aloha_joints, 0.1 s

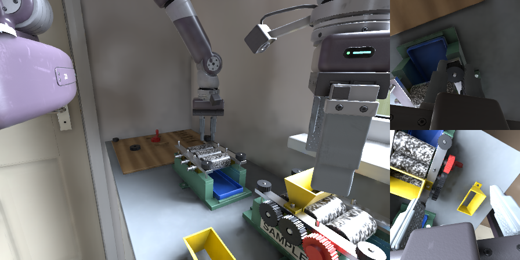R joints 19 32 10 114 1 23 35, 401 -304 211, 0 0 -100, -81 -58 0, 94. L joints -11 43 42 63 0 32 72, 496 101 104, 0 0 -100, 87 -49 -1, 23. Torso joints 880. Base. Camera 177 -414 304, 45 85 -28, 88 -47 0
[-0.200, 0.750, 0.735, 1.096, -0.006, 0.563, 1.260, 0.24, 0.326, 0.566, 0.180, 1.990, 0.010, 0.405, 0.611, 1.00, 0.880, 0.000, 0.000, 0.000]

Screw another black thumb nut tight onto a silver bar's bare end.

[-0.197, 0.754, 0.726, 1.097, -0.002, 0.574, 0.810, 0.13, 0.325, 0.566, 0.180, 1.990, 0.010, 0.404, 0.612, 1.00, 0.880, 0.000, 0.000, 0.000]
